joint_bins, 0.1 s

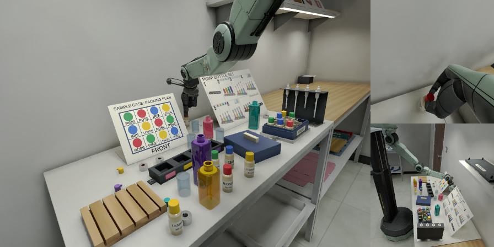R joints -3 41 40 -16 -46 40, 840 30 85, 7 13 -99, 89 -45 0, 7, tips 19 36 148, 21 74 150, 8 52 86, -13 49 76. Torso joints 786. Base. Camera -135 324 378, 91 -26 -33, -30 -95 -7

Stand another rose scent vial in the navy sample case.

125 123 144 126 117 128 0 128 128 128 128 128 128 128 128 127 128 128 128 128 128 128 128
